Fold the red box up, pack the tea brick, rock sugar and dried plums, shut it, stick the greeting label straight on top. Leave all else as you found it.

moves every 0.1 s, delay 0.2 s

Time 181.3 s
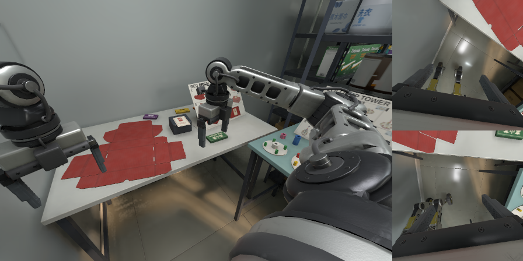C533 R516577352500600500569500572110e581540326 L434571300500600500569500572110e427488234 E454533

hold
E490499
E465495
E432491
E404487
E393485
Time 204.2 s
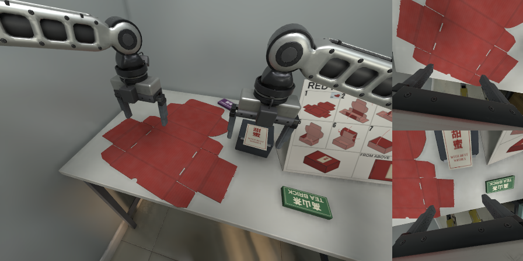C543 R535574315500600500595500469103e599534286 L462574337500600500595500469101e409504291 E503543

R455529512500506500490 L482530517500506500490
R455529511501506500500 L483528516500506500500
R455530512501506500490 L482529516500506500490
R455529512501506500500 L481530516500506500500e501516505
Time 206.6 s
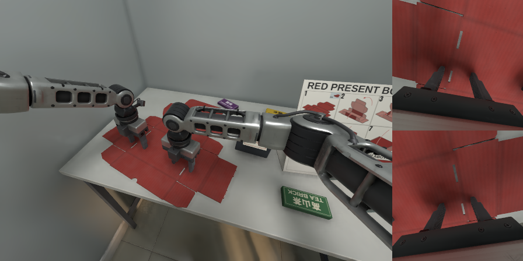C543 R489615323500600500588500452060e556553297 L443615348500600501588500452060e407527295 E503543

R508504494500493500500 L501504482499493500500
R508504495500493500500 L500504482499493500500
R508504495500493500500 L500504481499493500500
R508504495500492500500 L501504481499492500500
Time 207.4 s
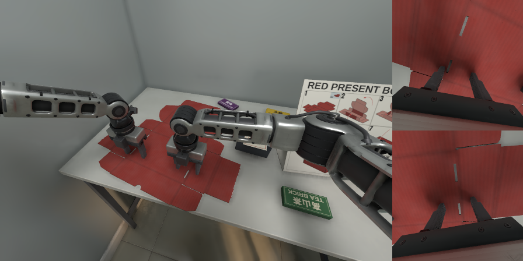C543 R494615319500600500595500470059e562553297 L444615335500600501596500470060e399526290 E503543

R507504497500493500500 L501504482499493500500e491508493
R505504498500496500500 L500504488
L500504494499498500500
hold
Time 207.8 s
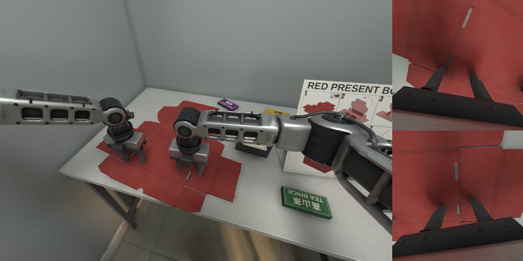C543 R496615318500600500598500480059e564553297 L445615329500600501598500480060e396527288 E503543

hold
L499504493
L498504488
L498504485
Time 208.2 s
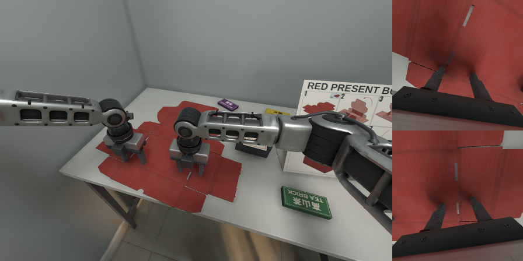C543 R496615317500600500598500480059e565552296 L445615328500600501598500481060e395527287 E503543

L497504485
L497504485
L497504486
L497505485
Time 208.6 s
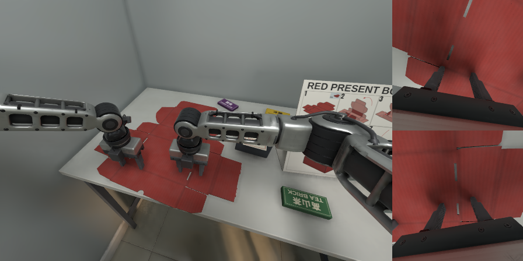C543 R496615317500600500598500480060e565552296 L444615323500600501598500481060e392527284 E503543

L497505485
L497505485
L497505485
L498505489
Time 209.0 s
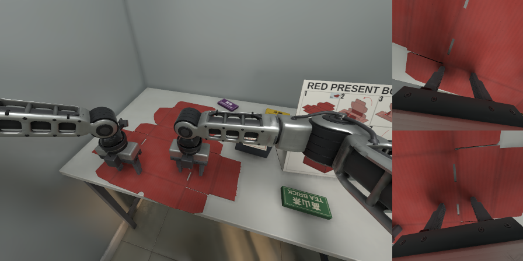C543 R496615317500600500598500481060e565552296 L444615318500600501598500481060e390527282 E503543

hold
hold
hold
R505504507 L500505495
R509504513 L502505494
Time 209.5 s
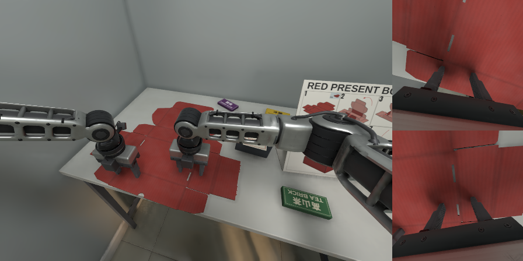C543 R496615317500600500598500481060e565552296 L443615316500600501598500481060e389527281 E503543

R512504517 L504505493
R512505518 L505505494
R512505518 L505505495e505498505
R512503517 L504503495e503497503
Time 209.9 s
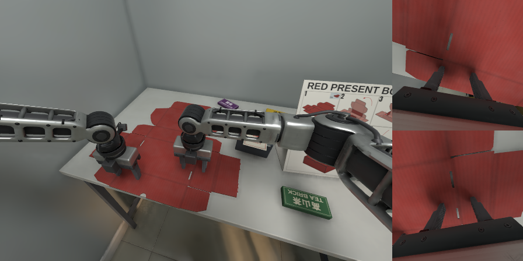C543 R499615322500600500598500480060e566552296 L444615314500600501598500481060e389527281 E503543

R508493512 L503493497
R507481504501500500505 L503481498499500500505
R521472492500498500500e527484498 L508472502500499500500
R541471483500497500506e546483492 L513472502500498500505
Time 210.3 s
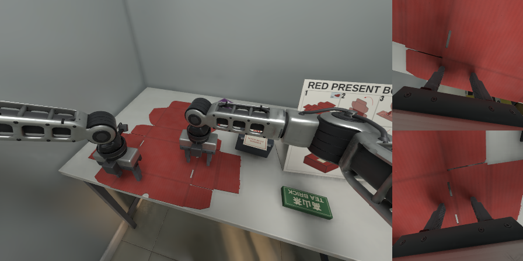C544 R503613326500600500598500480060e568551296 L446613312500600500598500481060e390526281 E503543

R552473480500497500500e554483486 L517473502500497500500
R553474479500497500505 L517473502500497500505
R552474479499497500500 L517473503500497500500
R553473479499497500506 L517474502500497500506
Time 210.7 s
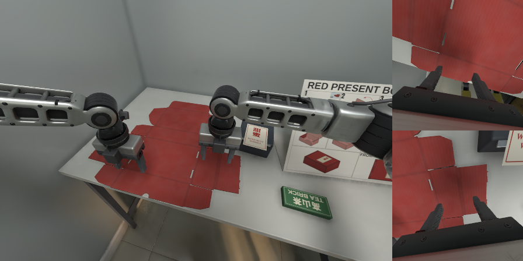C543 R522599319500600501599500484076e590543291 L452599313500600500599500485076e392520282 E503543

R553473479499496499500 L517474503500496500500
R553473479500496499505 L517474502500496500505
R552474479500497500500 L516474502500497500500e512484506
R553473479499497500505 L516474502500497500505
